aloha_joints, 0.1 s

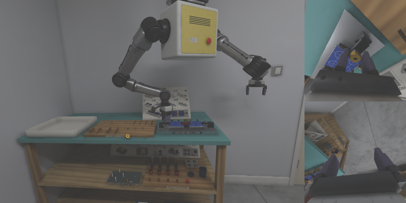R joints -54 0 72 113 51 -90 -11, -119 -560 1037, 1 0 -100, -76 -65 -1, 94. L joints 46 23 -136 120 19 -73 -148, 99 115 898, 0 0 -100, 99 -11 0, 36. Torso joints 759. Base. Camera -714 638 1228, 87 -45 -20, -47 -88 -4
[0.803, 0.396, -2.369, 2.089, 0.333, -1.274, -2.587, 0.38, -0.941, -0.001, 1.260, 1.977, 0.884, -1.576, -0.200, 1.00, 0.759, 0.000, 0.000, 0.000]

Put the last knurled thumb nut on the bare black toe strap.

[0.815, 0.401, -2.367, 2.122, 0.339, -1.296, -2.583, 0.45, -0.941, -0.001, 1.260, 1.977, 0.884, -1.576, -0.200, 1.00, 0.759, 0.000, 0.000, 0.000]
